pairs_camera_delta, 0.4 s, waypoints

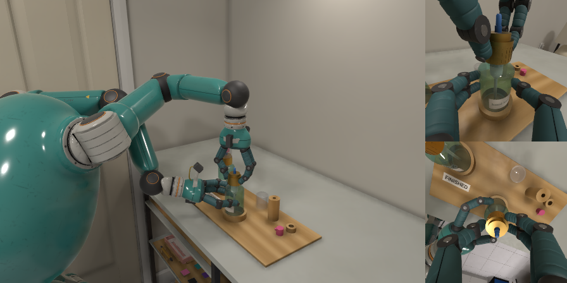R 62 98 902, 1 95 32, 89 14 -44, 31, tips 0 -24 145, 12 23 147, -12 24 146. L 58 161 920, 98 19 11, 4 34 -94, 50, tips 0 33 145, 12 -33 146, -12 -34 146. Camera 533, -1 -94 -33

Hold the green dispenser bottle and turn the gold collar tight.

R: position x=+0 y=+0 z=+0 rotation rx=+0.2 ry=-23.8 rz=-8.1 grip=+13 thumb thumb_x=+0 thumb_y=-8 thumb_z=+0 index index_x=+0 index_y=+9 index_z=+0 middle middle_x=+0 middle_y=+6 middle_z=+0 | L: position x=+0 y=+0 z=+0 rotation rx=+0.0 ry=+0.0 rz=-0.1 grip=-15 thumb thumb_x=+0 thumb_y=-22 thumb_z=-7 index index_x=+0 index_y=+18 index_z=-4 middle middle_x=+0 middle_y=+19 middle_z=-4
